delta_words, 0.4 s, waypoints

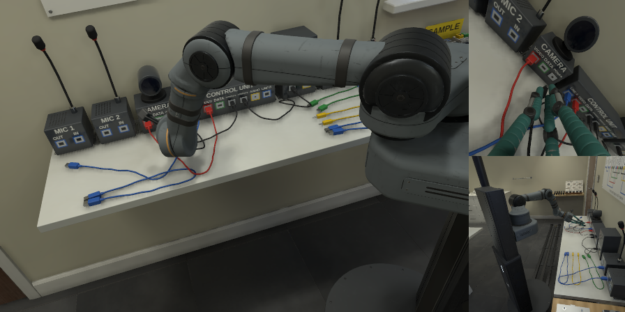R -240 572 872, -24 45 86, -12 -89 43, 15. Base. Camera 1389, -7 63 78, 99 11 0

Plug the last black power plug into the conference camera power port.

R left 11 up 3 away 41 cw 2 close 8 B500500500
